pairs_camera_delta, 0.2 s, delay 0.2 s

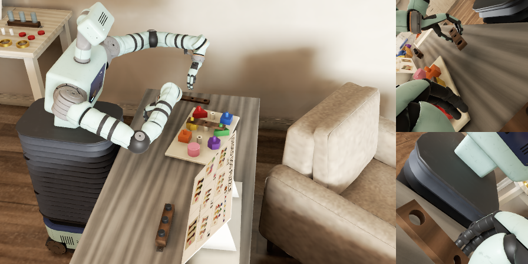R -206 -46 1976, -1 78 62, -91 -27 33, 25, tips 13 21 104, 18 58 105, 3 58 105. L -28 -236 2176, -1 79 62, 29 -59 75, 46, tips 13 -10 105, 18 -68 106, 4 -69 106. Base. Camera 1260, 1 -78 -62

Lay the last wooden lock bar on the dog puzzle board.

R: position x=+53 y=-17 z=-40 rotation rx=-0.3 ry=+19.6 rz=+15.7 grip=-15 thumb thumb_x=+2 thumb_y=+21 thumb_z=-7 index index_x=-1 index_y=-14 index_z=-4 middle middle_x=+0 middle_y=-8 middle_z=-2 | L: position x=-1 y=+36 z=+29 rotation rx=+0.1 ry=+0.1 rz=-0.1 grip=+1 thumb thumb_x=+0 thumb_y=+0 thumb_z=+0 index index_x=+0 index_y=+0 index_z=+0 middle middle_x=-1 middle_y=+0 middle_z=+0 | base forward=+0 left=+0 turn_left=+0.0
